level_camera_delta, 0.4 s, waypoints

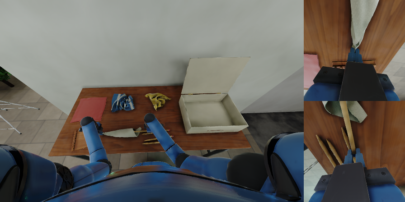R -14 840 310, 0 100 0, -5 0 100, 13. L -429 846 288, 0 100 0, 1 0 -100, 3. Base. Camera 874, 0 80 60, 100 0 0

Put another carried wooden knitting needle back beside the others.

R638500514500500500494 L500500500500500500497 B500500500
